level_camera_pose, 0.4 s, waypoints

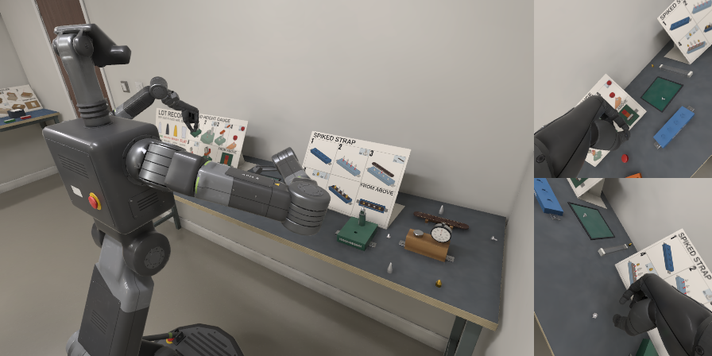R 63 581 966, 14 99 -3, 18 0 98, 10, tips 15 29 125, 15 65 126, 6 44 74, -9 40 66, -22 39 60. L -355 393 1285, 0 100 0, -77 0 -63, 0, tips 15 -42 124, 17 -53 126, 6 -44 69, -10 -40 61, -22 -40 56. Base. Camera 699, -3 45 89, 100 7 0
R516645491514599497518500598010t500500500i500500500m500500500r500500500l500500500 L411598571500600500423500437000t500500500i500500500m500500500r500500500l500500500 B500500500

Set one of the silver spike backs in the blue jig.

R516664491500600500511500599010t500501500 Lt500496499i500503499
